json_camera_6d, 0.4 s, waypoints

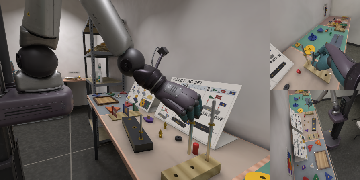R 170 73 395, 48 69 54, 64 15 -75, 0, tips 15 37 124, 17 57 125, 6 44 68, -10 40 59, -21 40 54. Base. Camera 353, 0 -98 -19
{"arm": {"position": [0.170, 0.073, 0.395], "rotation": [0.596, -0.712, 0.371, 0.642, 0.145, -0.753], "gripper": 0.000, "thumb": [0.015, 0.037, 0.124], "index": [0.017, 0.057, 0.125], "middle": [0.006, 0.044, 0.068], "ring": [-0.010, 0.040, 0.059], "little": [-0.021, 0.040, 0.054]}, "base": [0.000, 0.000, 0.000]}

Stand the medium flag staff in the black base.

{"arm": {"position": [0.117, 0.047, 0.484], "rotation": [0.418, -0.740, 0.526, 0.844, 0.103, -0.526], "gripper": 0.000, "thumb": [0.016, 0.049, 0.120], "index": [0.018, 0.045, 0.121], "middle": [0.007, 0.044, 0.063], "ring": [-0.011, 0.042, 0.056], "little": [-0.021, 0.041, 0.051]}, "base": [0.000, 0.000, 0.000]}
